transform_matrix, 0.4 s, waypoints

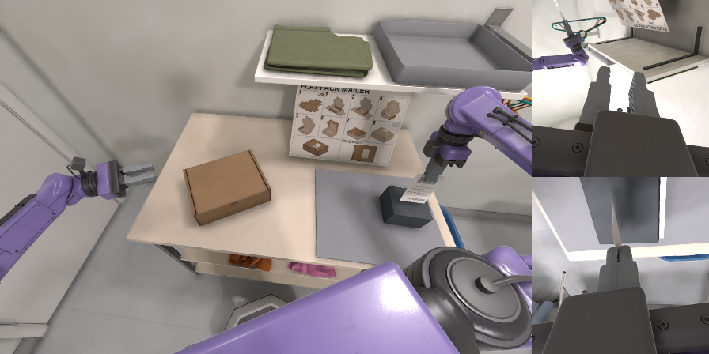R 291 -594 985, -22 -2 -98, 87 -46 -19, 0. L 582 169 985, 2 -99 -12, 97 -1 26, 22. Base. Head -20 54. Camera 119 -25 1470, 55 -20 -81, -34 -94 0
right matrix: 0.449 0.866 -0.221 0.291 0.886 -0.464 -0.016 -0.594 -0.116 -0.189 -0.975 0.985; gripper: 0.000
left matrix: 0.260 0.965 0.024 0.582 0.119 -0.007 -0.993 0.169 -0.958 0.261 -0.116 0.985; gripper: 0.022
base: 0.000 0.000 0.000
head: -0.348 0.941

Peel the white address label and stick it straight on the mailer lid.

right matrix: 0.298 0.925 -0.237 0.301 0.949 -0.313 -0.027 -0.566 -0.100 -0.217 -0.971 0.994
left matrix: 0.260 0.965 0.024 0.582 0.119 -0.008 -0.993 0.169 -0.958 0.261 -0.117 0.984
base: 0.000 0.000 0.001
head: -0.350 0.940
